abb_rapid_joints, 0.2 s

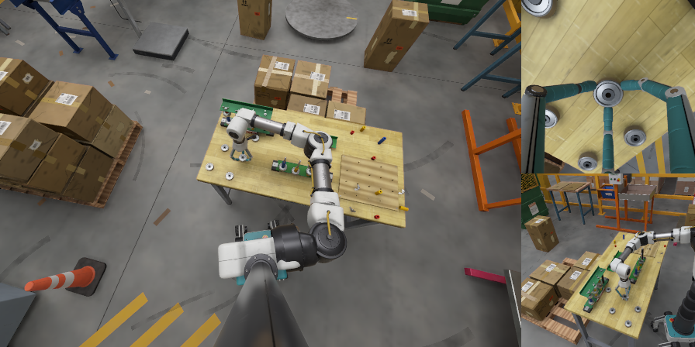R joints 79 19 -87 79 -101 87 70, 542 30 46, 0 0 -100, -98 18 0, 42, tips 0 -27 198, 24 14 199, -24 14 199. Torso joints 408. Base. Camera 45 -12 1047, 36 -5 -93, -13 -99 0
MoveAbsJ [79.2,18.5,-87.2,78.9,-100.9,86.9,70.5], vmax, fine, tool0;
g_MoveTo 41.9;
Set_thumb [0.0,-26.9,198.5];
Set_index [23.5,14.3,198.9];
Set_middle [-23.9,14.0,199.1];
Set_torso [407.8];
Set_base [0.0,0.0,0.0];

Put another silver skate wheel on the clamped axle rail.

MoveAbsJ [82.5,25.4,-85.8,87.4,-97.9,90.0,72.0], vmax, fine, tool0;
g_MoveTo 27.1;
Set_thumb [0.0,-15.4,195.8];
Set_index [6.7,3.5,193.7];
Set_middle [-7.0,4.2,194.1];
